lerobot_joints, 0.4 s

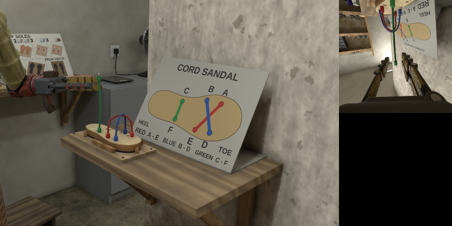R joints -48 30 73 35 -77 110 137, 574 227 188, 43 -89 11, 90 43 -3, 40. Torso joints 256. Camera -31 -711 407, 69 67 -26, 71 -71 4
{"j1.pos": -48.2, "j2.pos": 30.3, "j3.pos": 72.7, "j4.pos": 34.7, "j5.pos": -77.4, "j6.pos": 109.6, "j7.pos": 137.3, "grip.pos": 30, "t1.pos": 256.0}

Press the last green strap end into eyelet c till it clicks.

{"j1.pos": -47.0, "j2.pos": 29.2, "j3.pos": 73.3, "j4.pos": 35.6, "j5.pos": -78.3, "j6.pos": 108.7, "j7.pos": 137.5, "grip.pos": 16, "t1.pos": 256.0}
